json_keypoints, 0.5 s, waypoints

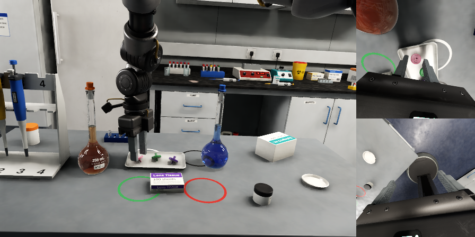R 313 45 225, 0 0 -100, 0 -100 0, 110. L 200 736 32, 1 -7 -100, 99 12 0, 38. Camera -331 315 368, 83 47 -32, 51 -86 6
{"right": {"points": [313.1, 45.2, 345.1, 313.1, 110.2, 225.0, 313.3, -19.8, 225.1]}, "left": {"points": [199.2, 745.0, 151.6, 229.0, 739.8, 31.9, 171.6, 732.9, 31.9]}}

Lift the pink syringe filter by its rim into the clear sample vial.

{"right": {"points": [313.2, 44.9, 345.0, 313.2, 109.9, 225.0, 313.3, -20.1, 225.1]}, "left": {"points": [198.9, 743.9, 139.7, 228.7, 739.0, 20.0, 171.3, 732.0, 20.0]}}
